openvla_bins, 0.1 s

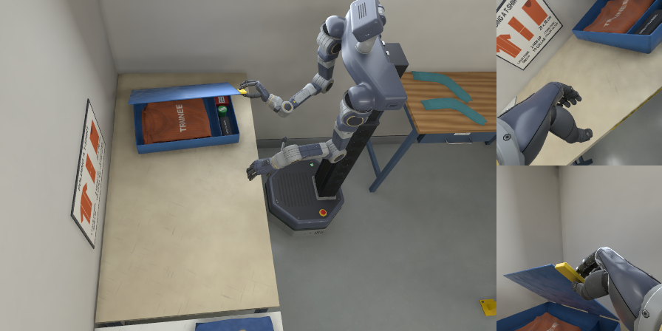R -33 -367 1892, -99 5 10, -8 -93 -36, 6, tips 15 34 124, 21 55 125, 4 56 124, -13 57 121, -27 52 109. L 53 39 1806, -10 53 84, 99 11 5, 63, tips 15 -8 125, 21 -86 126, 4 -85 126, -13 -86 122, -28 -88 109. Base. Camera 2462, 10 -53 -84

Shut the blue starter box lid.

128 136 131 134 128 129 0 128 128 128 128 128 128 128 128 128 128 128 128 128 128 128 128 128 128 128 128 128 167 128 128 128 128 128 128 128 128 128 128 128 128 128 128 128 128 128 128
